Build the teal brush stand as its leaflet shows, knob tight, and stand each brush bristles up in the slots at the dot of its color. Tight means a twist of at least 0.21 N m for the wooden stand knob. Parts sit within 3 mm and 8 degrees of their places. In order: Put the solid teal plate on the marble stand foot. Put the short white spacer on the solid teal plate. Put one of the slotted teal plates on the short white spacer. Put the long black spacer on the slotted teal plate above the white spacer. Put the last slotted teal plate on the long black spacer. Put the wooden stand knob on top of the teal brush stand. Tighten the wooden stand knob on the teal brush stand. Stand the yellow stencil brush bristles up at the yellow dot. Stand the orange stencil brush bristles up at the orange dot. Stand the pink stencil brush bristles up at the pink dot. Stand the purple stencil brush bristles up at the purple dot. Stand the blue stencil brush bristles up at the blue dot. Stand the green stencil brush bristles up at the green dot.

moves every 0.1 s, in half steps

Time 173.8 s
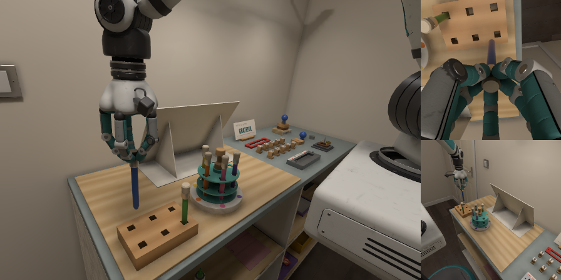C520 R461542352500600500407500537015t500485647i515495646m510512647r491512647l486495647e547429337

R563438552500506500500
R568444557500506500500
R568446557500506498500
R568446557501506498500
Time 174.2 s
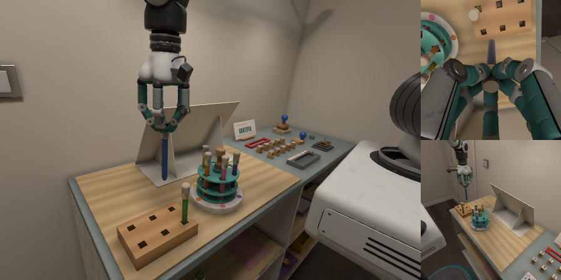C520 R475530364500600499409500541015t500485647i515495646m510512647r491512647l486495647e562423338

R568448557502506500500
R570450559
R573454560500506498500
R573460562500506498500
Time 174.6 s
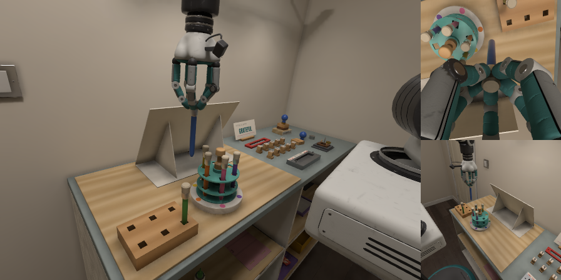C520 R491520378499600499411500545015t500485647i515495646m510512647r491512647l486495647e575419337

R574468564501506498500
R576478565501506498500
R577488567502506500500
R574502564502506500500
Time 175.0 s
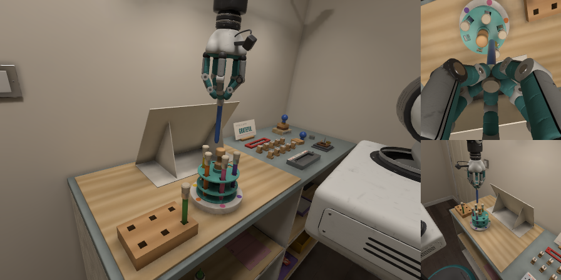C520 R507516392499600500413500549015t500485647i515495646m510512647r491512647l486495647e583418335

R568520557500506500500
R555544546500506498500
R542564535501504498500
R526574522502504500500
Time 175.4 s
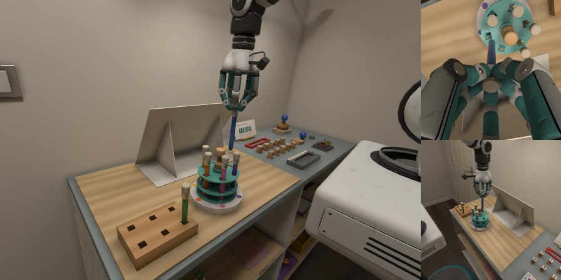C520 R518527401500600499415500552015t500485647i515495646m510512647r491512647l486495647e583418337

R515572511502504500500
R507554504
R502532501
R502514500
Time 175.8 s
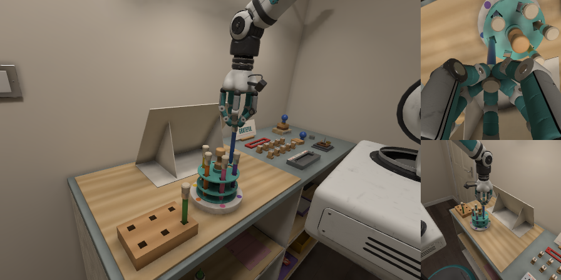C520 R519538402500600500415500553015t500485647i515495646m510512647r491512647l486495647e578419342

hold
hold
hold
R502508500
R500516500502500501500
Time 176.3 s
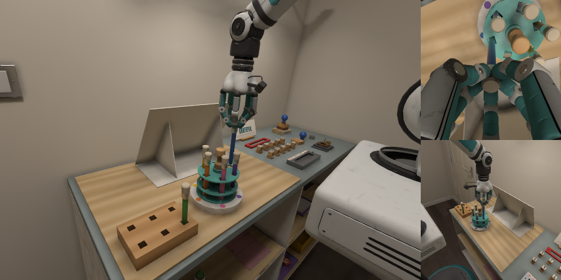C520 R519539402500600500415500553015t500485647i515495646m510512647r491512647l486495647e578419342

R500518500
R502520500502500500500
R502528500
R502536500
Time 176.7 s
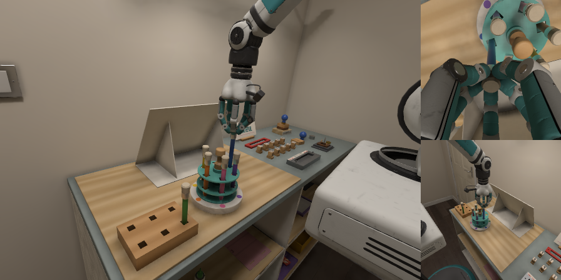C520 R518544402500600502415500553015t500485647i515495646m510512647r491512647l486495647e576420344

R502542500
R502544500i490505494r508487491
R502542500
R502538501
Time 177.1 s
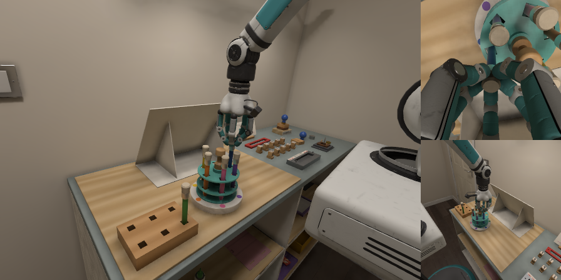C520 R518554402501600501415500553015t500485647i515496646m510512647r491512647l486495647e571422349

R504528499
R504518499
hold
hold
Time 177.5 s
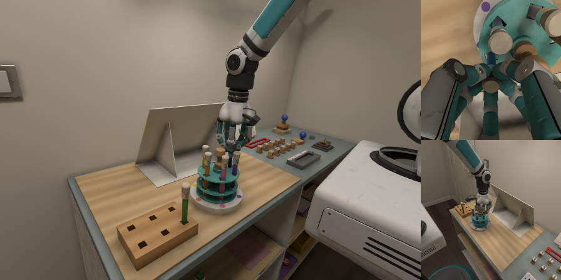C520 R518559402500600502415500553015t500485647i515496646m509512647r491512647l486495647e568423351

R504500499
hold
R502500500t500507496i492503496m493491494r506490494l509503495
Rt500503499i497501499m498497499r502497499l503501499
Rt500499500i501500500m500501500r500501500l499500500
hold
Rm500501499r500500499
Rt500499500i501500500m501500500r499500500l499500500
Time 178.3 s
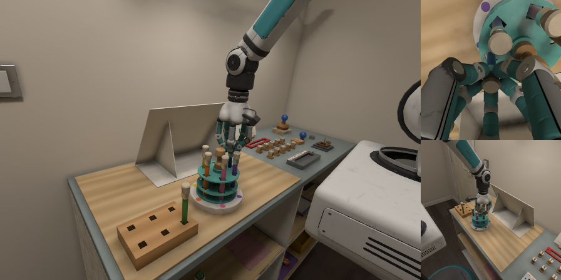C520 R518559402500600502415499553018t500483647i517495646m510514648r490514647l484495647e568423351

Rt500497500i503499500m502502500r498502500l497499500
Rt500493499i507497499m504505499r496506499l494498499
Rt500495499i506498500m503504499r497505499
Ri503499501r498503500l497499500
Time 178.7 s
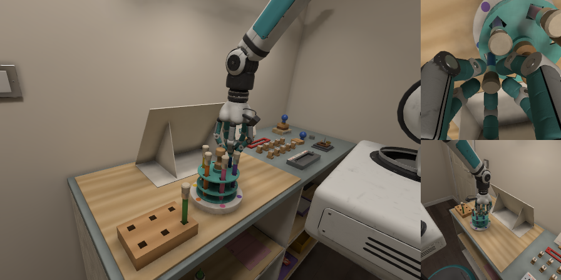C520 R518559402500600502415500553029t500478646i522493646m513518647r487518646l479493646e568423351

Ri500500501m500501500
hold
Ri499500500
hold
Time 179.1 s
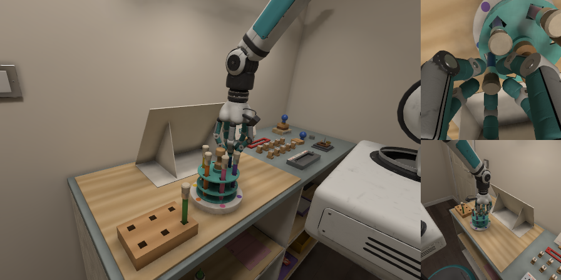C520 R518559402500600502415500553030t500477646i522493647m513518647r486519647l479493647e568423351

hold
hold
hold
hold
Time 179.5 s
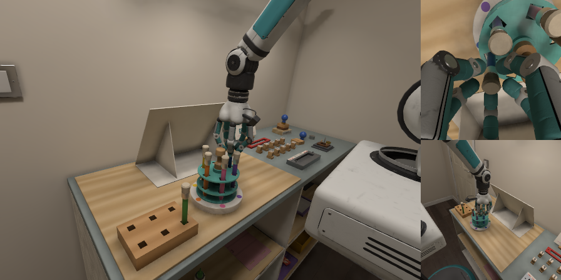C520 R518559402500600502415499553030t500477646i522493647m513518647r486519647l479493647e568423351

hold
R504480499t500498501i502499500m501501500r499501500l498499500
R501462498
R497452488
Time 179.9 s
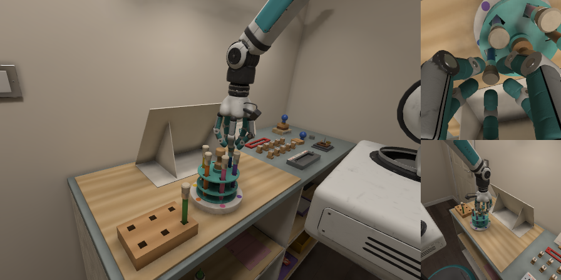C520 R518554402500600502415499553032t500476647i523493647m514519647r486519647l477492647e570422349

R490450476t500499500l499500500
R476466452
R462486431
R455500421
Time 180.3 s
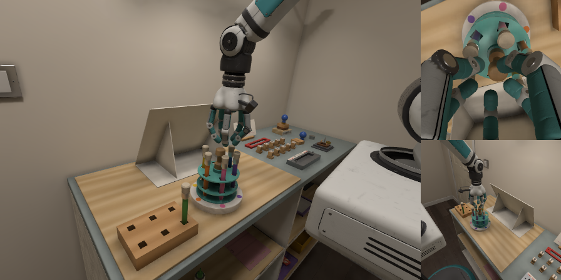C520 R511548390501600502415499553033t500475647i524492647m514519647r485520647l477492647e574420343

R454504415
R453508413
R453512413497500503500
R453516413
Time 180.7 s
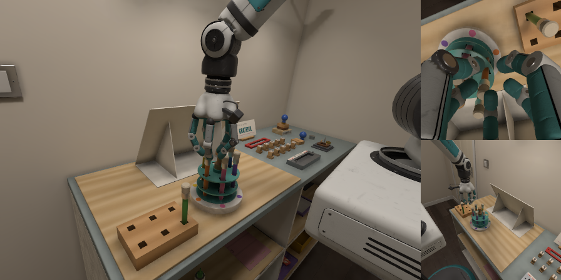C520 R500550370500600502415499553033t500475647i524492647m514519647r485520647l477492647e571420339

R454518415
R458520422496500501500
R462520431
R472514447
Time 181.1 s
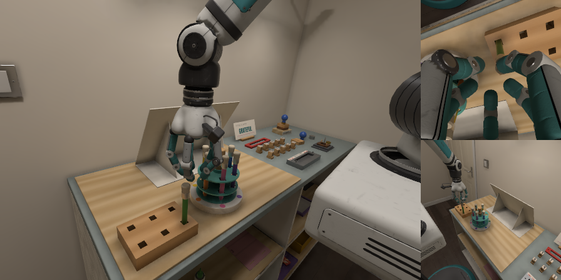C520 R491555354500600501415500553033t500475647i524492647m514519647r485520647l477492647e564422337

R483508465
R492504484
hold
hold
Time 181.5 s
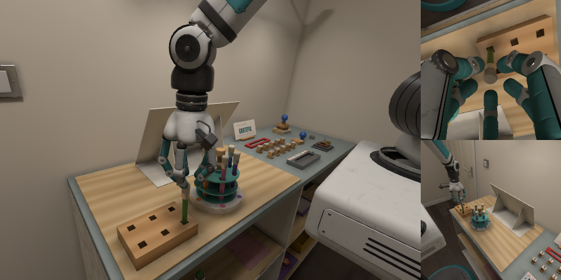C520 R489556350500600500415500553033t500475647i524492647m514519647r485520647l477492647e561423336

hold
R500508515
R496520526
R496532524
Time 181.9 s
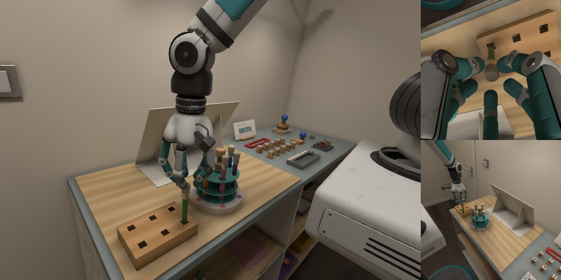C520 R488559354500600500415500553033t500475647i524492647m514519647r485520647l477492647e559423337

R498538515
R500532506
R502520501
hold
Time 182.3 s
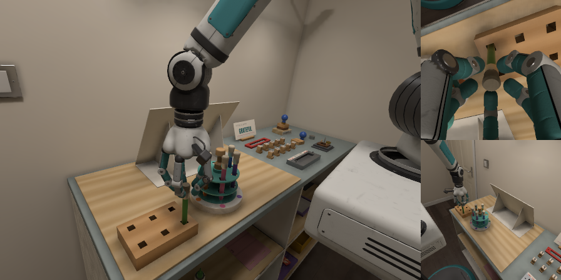C520 R487565355500600500415500553033t500475647i524492647m514519647r485520647l477492647e553426339

hold
hold
Rt500504500i496501500m498497500r503496500l504501500
Rt500506500i495502500m497496500r504495500l505502500
Rt500506500i495502500m497496500l505502500
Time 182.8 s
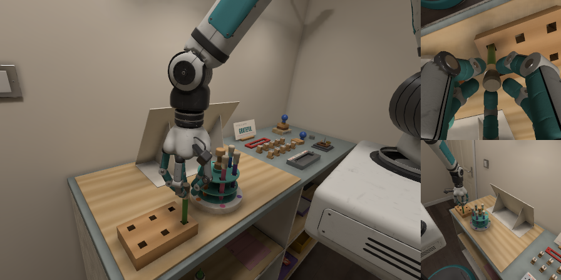C520 R487565355500600500415500553027t500478647i521493647m513517647r487517647l479493647e553426339

Rt500506500i495502500m497496500r504495500l505502500
Rt500506500i494502500m497496500r504495500l505502500
Rt500506500i494502500m497495500r504495500l506502500
Rt500501499i498500499m499499499r501498498l506502499
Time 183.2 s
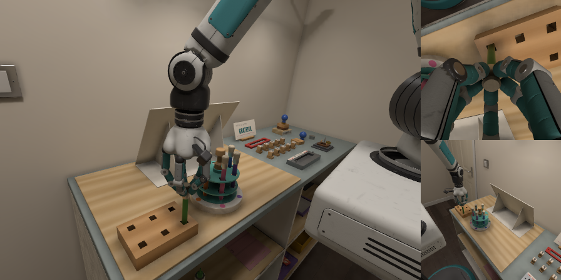C520 R487565355500600500415500553017t500484648i516495648m510514648r490514649l484495647e553426339

Rt500504498i496501498m498497498r503495497l503501498
Rt500507496i491503495m495493495r506491494l507502495
Rt500510495i487504493m492489493r509488493l511503493
Rt500511494i485505492m491488492r510487492l512504493
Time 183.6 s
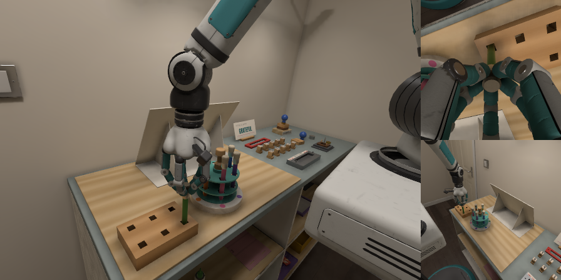C520 R487565355500600500415500553016t500485647i516495647m510514647r491513647l486496646e553426339

Ri486505492
Rt500510495
hold
hold
R502482500
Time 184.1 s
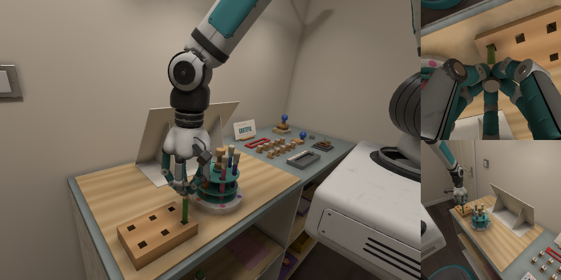C520 R487565355500600500415500553015t500485647i515495647m510513647r491512648l486496646e553426339

R502462500
R504440501
R505424503500502500500
R506410509
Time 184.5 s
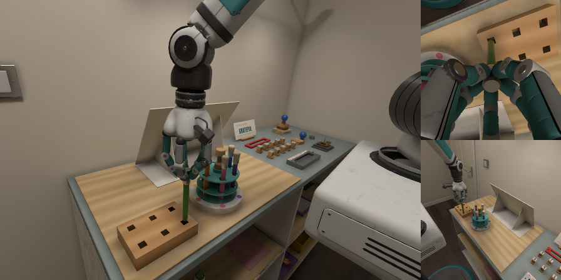C520 R488553355500600500416500554015t500485647i515495647m510513647r491512648l486496646e562422337

R509404518500502500500
R517404533500504500500
R519408545500506500500
R524416554500506498500
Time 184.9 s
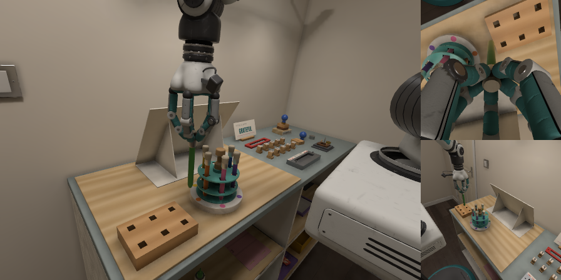C520 R490532362499600500417499556015t500485647i515495647m510513647r491512648l486496646e575419335

R526424564500504498500
R529436575500504500500
R533448582500506500500
R537464590501506498500
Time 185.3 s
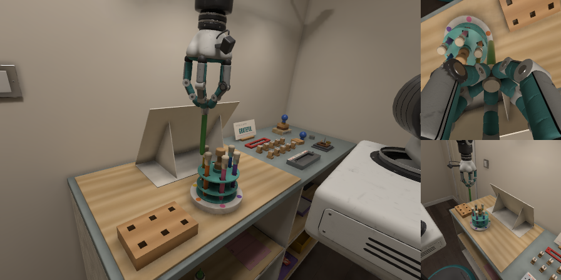C520 R496518378499600499419500559015t500485647i515495647m510513647r491512648l486496646e581418335

R540482593501504498500
R537504592502504500500
R536522586502506500500
R530544571
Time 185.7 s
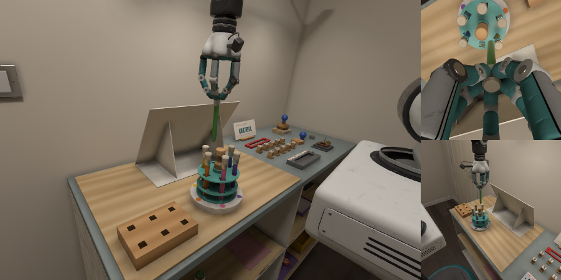C520 R504518398500600499422500562015t500485647i515495647m510513647r491512648l486496646e579419339

R522564554502504500500
R515574535502504500500
R509572518500504500500
R505554505
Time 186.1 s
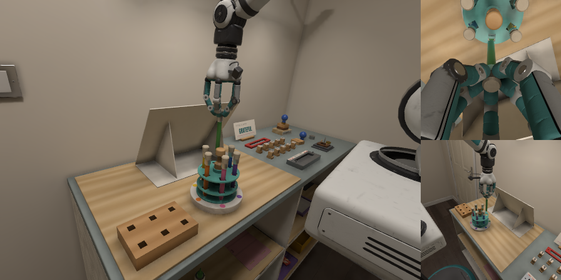C520 R507533407500600499424501565015t500485647i515495647m510513647r491512648l486496646e572421346

R504534499
R504516499502500501500i486506492m492489493l511503494
hold
hold
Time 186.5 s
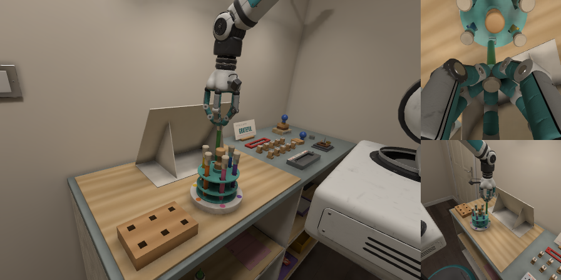C520 R507538407500600500424500565015t500485647i515495647m510513647r491512648l486496646e571422348

R500504498
R495512497
R497516497
R502520500
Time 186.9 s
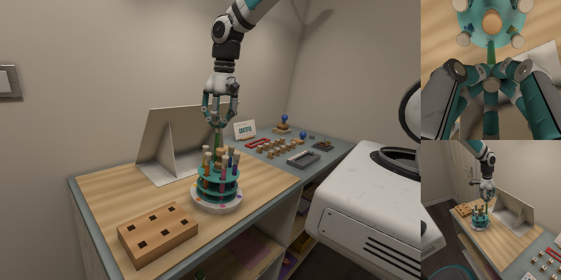C520 R506541406500600500424500565015t500485647i515495647m510513647r491512648l486496646e569422349

R504528499
R504536499
R502542500
R502544500
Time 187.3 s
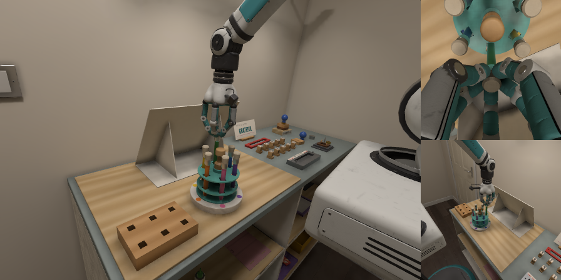C520 R506549406500600500424500565015t500485647i515495647m510513647r491512648l486496646e566424352

R502540500
R504538499
R504530499
R504518499
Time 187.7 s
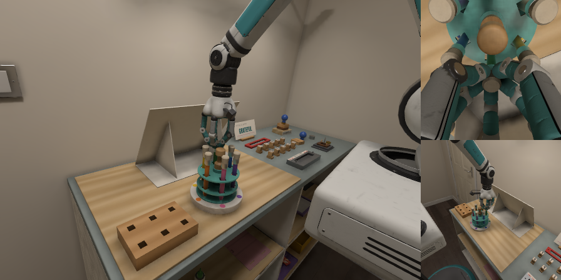C520 R506558406500600500424500565015t500485647i515495647m510513647r491512648l486496646e562426356

R502506500
hold
hold
hold
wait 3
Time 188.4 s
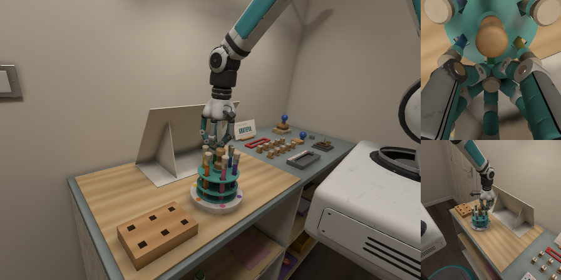C520 R506559406500600500424500565015t500485647i515495647m510513647r491513648l486496646e561426356

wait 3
Rt500505498i493503496m496494497r505494496l506501497
Rt500499500i499500500m500499500r500499500l501500500
Ri501500500m500501500r500501500l499500500
R504500499m500501500r500501500
Rt500500499i501500499m500501499r500501499l499500499
Rt500499499m501501499r499501499
Rt500495499i505498499m503504499r497504499l495498499
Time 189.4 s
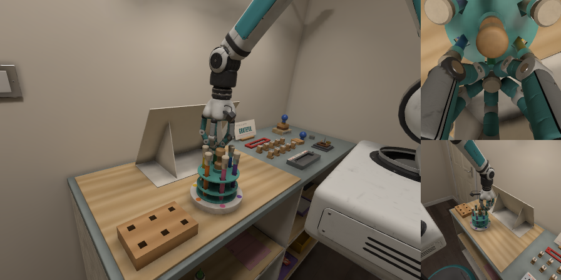C520 R506559406500600500424500565020t500483647i517495647m511515647r490514648l484495646e561426356

Rt500493500i505498500m504505500r496505499l494498500
Rt500495500i504499500m503503500r497504500l495498501
Ri501499500m501501500r498502500l498499501
Rm499499500
hold
Rr500499500
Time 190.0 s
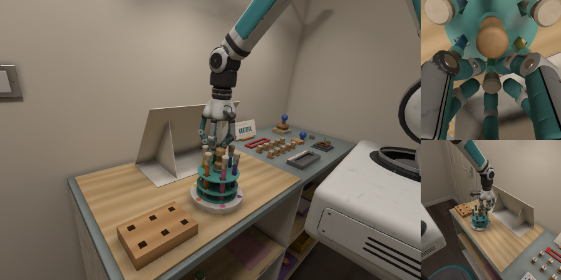C520 R506559406500600500424500565030t500477646i521493647m513518647r486519647l479493647e561426356

hold
hold
R502478500t500496500i504499500m502503500r498503500l496499500
R506458500t500493500i507498500m505506500r496506500l493498500
R520446497t500491500i509497500m506508500r494508500l490497500
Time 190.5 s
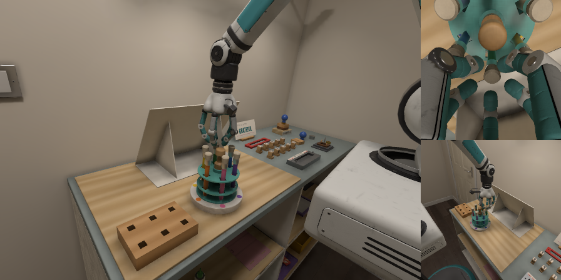C520 R507553406500600500424500565038t500472646i526492646m516522646r484522647l475492647e564425354

R541442492i507498500r496506500
R569452489
R591466485
R601474483
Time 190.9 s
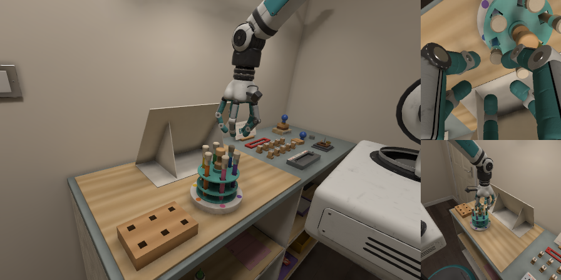C520 R523543403499600500424499565049t500467646i531490646m519526647r481526647l468490647e576420344

R605474482500498498500
R607474481
R605474482
R598476481
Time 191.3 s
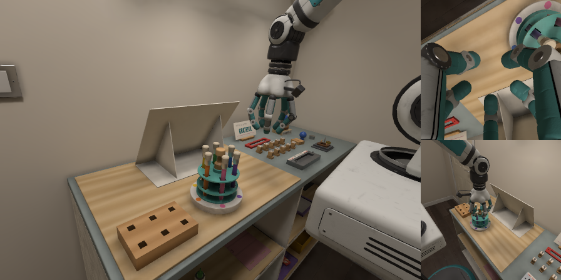C520 R546538399499600500423499564049t500467646i531490646m519526647r481526647l468490647e589418330

R589478484
R569484489
R546488495
R522494499
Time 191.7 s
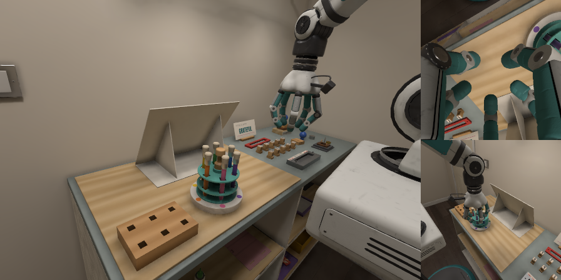C520 R559535397499600500423499564049t500467646i531490646m519526647r481526647l468490647e595419319

hold
hold
hold
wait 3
R500500502
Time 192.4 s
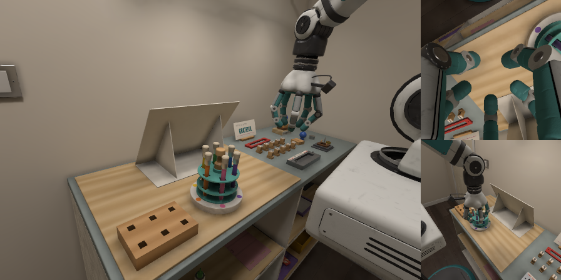C520 R559535397500600500423500564049t500467646i531490646m519526647r481526647l468490647e595419318

hold
hold
hold
hold
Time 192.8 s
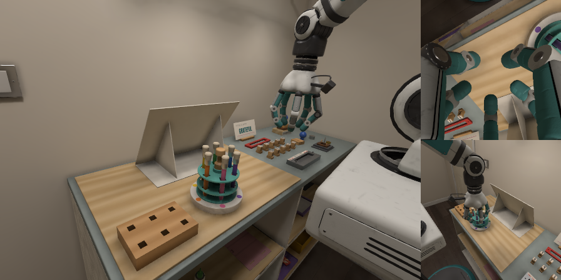C520 R559535397500600500423500564049t500467646i531490646m519526647r481526647l468490647e595419319

hold
hold
hold
hold
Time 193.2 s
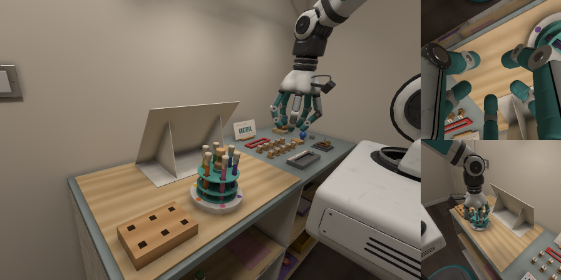C520 R559535397500600500423500564049t500467646i531490646m519526647r481526647l468490647e595419319

done
